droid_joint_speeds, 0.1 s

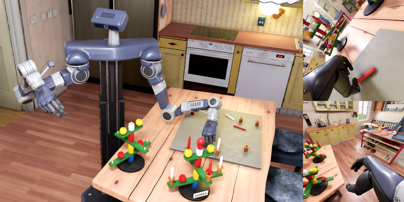R joints 74 78 -44 96 98 -90 32, 462 -303 362, 0 58 -82, 100 0 0, 46, tips 15 16 125, 23 77 126, 6 78 126, -10 40 66, -21 39 59. L joints 56 30 -5 84 41 -103 -86, 424 464 41, 13 13 -98, -72 69 0, 15, tips 17 -26 106, 17 -68 108, 7 -44 74, -10 -40 66, -21 -39 60. Torso joints 692. Base. Camera 1738 -255 1063, -85 24 -46, 25 97 4

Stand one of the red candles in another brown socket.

[-0.01, 0.00, -0.01, -0.02, -0.01, 0.00, -0.02, 0.52, 0.000, 0.000, 0.000, 0.000, 0.000, 0.000, 0.000, 0.000, 0.000, 0.000, 0.000, 0.000, 0.000, 0.000, 0.000, -0.01, 0.00, 0.00, 0.00, -0.01, 0.01, 0.01, 0.85, 0.000, 0.000, 0.000, 0.000, 0.000, 0.000, 0.000, 0.000, 0.000, 0.000, 0.000, 0.000, 0.000, 0.000, 0.000, 0.000, 0.000, 0.000, 0.00]
